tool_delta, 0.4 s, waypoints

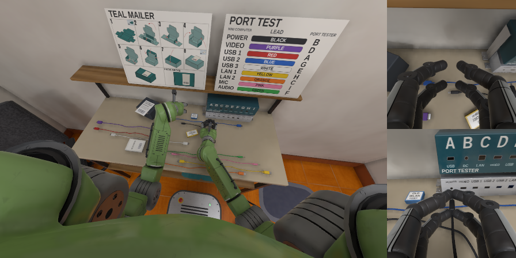R 97 666 452, 14 34 93, 99 0 -14, 0, tips 18 -4 146, 18 7 146, -18 9 147, -18 -7 147. L -83 565 499, 11 67 73, 99 0 -15, 13, tips 18 15 146, 18 -14 147, -18 -14 147, -18 14 147. Base. Camera 736, 0 85 52, 100 0 0

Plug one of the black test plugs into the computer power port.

R489499510501500500500t500510495i500486493m500484493r500516492 L500501500500500500499t500501501i500500500m500500500r500500500 B500500500
